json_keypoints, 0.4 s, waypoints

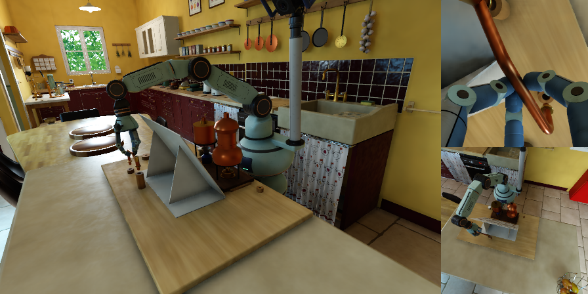R 636 -29 142, -4 19 -98, 51 -84 -18, 6, tips 0 -8 146, 16 10 147, -6 3 146. Base. Camera 815 935 477, -50 -79 -34, -84 55 -4
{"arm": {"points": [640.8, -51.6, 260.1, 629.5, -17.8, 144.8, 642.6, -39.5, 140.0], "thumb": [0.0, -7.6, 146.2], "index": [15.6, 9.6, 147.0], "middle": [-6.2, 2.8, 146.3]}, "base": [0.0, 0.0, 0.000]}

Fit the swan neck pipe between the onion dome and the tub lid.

{"arm": {"points": [626.1, -56.0, 402.7, 616.0, -24.5, 287.0, 626.3, -41.6, 283.2], "thumb": [0.0, -0.9, 142.6], "index": [5.2, 3.2, 141.8], "middle": [3.5, -1.8, 140.9]}}
